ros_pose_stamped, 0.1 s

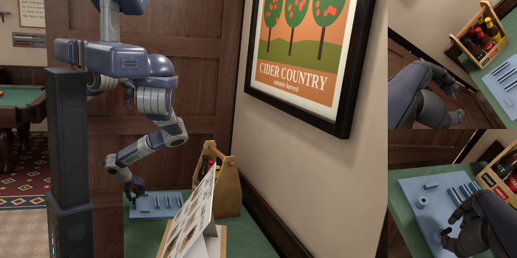R 221 198 70, 5 9 -100, 99 15 6, 10, tips 15 29 124, 16 65 126, 6 43 74, -10 40 66, -21 39 59. L 303 363 443, 0 -1 -100, -87 50 0, 31, tips 15 -24 125, 24 -70 125, 7 -70 125, -10 -40 66, -22 -39 59. Base. Camera -406 -1053 788, 58 77 -27, 81 -59 6
right_pose: {position: {x: 0.2210, y: 0.1977, z: 0.0703}, orientation: {x: -0.650, y: -0.758, z: -0.049, w: 0.011}}
right_gripper: {position: 0.0105}
right_thumb: {thumb_x: 0.0150, thumb_y: 0.0286, thumb_z: 0.1244}
right_index: {index_x: 0.0156, index_y: 0.0650, index_z: 0.1256}
right_middle: {middle_x: 0.0062, middle_y: 0.0431, middle_z: 0.0737}
right_ring: {ring_x: -0.0097, ring_y: 0.0398, ring_z: 0.0659}
right_little: {little_x: -0.0214, little_y: 0.0388, little_z: 0.0594}
left_pose: {position: {x: 0.3034, y: 0.3630, z: 0.4427}, orientation: {x: 0.501, y: -0.866, z: 0.004, w: 0.003}}
left_gripper: {position: 0.0313}
left_thumb: {thumb_x: 0.0148, thumb_y: -0.0237, thumb_z: 0.1246}
left_index: {index_x: 0.0236, index_y: -0.0700, index_z: 0.1253}
left_middle: {middle_x: 0.0068, middle_y: -0.0699, middle_z: 0.1248}
left_ring: {ring_x: -0.0099, ring_y: -0.0404, ring_z: 0.0660}
left_little: {little_x: -0.0215, little_y: -0.0387, little_z: 0.0594}
base: {forward: 0.0000, left: 0.0000, turn_left: 0.000}

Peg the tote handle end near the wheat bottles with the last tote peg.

right_pose: {position: {x: 0.2205, y: 0.1976, z: 0.0704}, orientation: {x: -0.650, y: -0.758, z: -0.049, w: 0.011}}
right_gripper: {position: 0.0092}
right_thumb: {thumb_x: 0.0151, thumb_y: 0.0311, thumb_z: 0.1243}
right_index: {index_x: 0.0155, index_y: 0.0625, index_z: 0.1256}
right_middle: {middle_x: 0.0063, middle_y: 0.0432, middle_z: 0.0735}
right_ring: {ring_x: -0.0097, ring_y: 0.0397, ring_z: 0.0659}
right_little: {little_x: -0.0210, little_y: 0.0388, little_z: 0.0589}
left_pose: {position: {x: 0.3034, y: 0.3629, z: 0.4426}, orientation: {x: 0.501, y: -0.866, z: 0.004, w: 0.003}}
left_gripper: {position: 0.0310}
left_thumb: {thumb_x: 0.0147, thumb_y: -0.0239, thumb_z: 0.1246}
left_middle: {middle_x: 0.0066, middle_y: -0.0690, middle_z: 0.1250}
left_ring: {ring_x: -0.0099, ring_y: -0.0405, ring_z: 0.0661}
left_little: {little_x: -0.0213, little_y: -0.0387, little_z: 0.0594}
base: {forward: -0.0001, left: 0.0000, turn_left: 0.000}
